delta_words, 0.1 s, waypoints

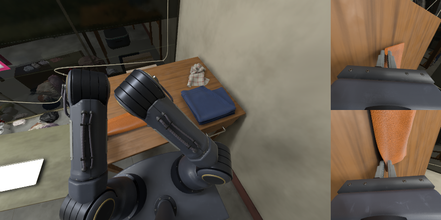R -31 696 386, -22 79 57, -28 -61 74, 10. L -370 695 258, -21 79 58, -28 -62 74, 8. Base. Head -17 57. Camera 1504, 0 84 54, 100 0 0

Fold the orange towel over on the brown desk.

R right 2 up 6 near 5 tipnear 1 open 16 L right 3 up 4 near 7 tipnear 1 open 17 B500500500 E501500
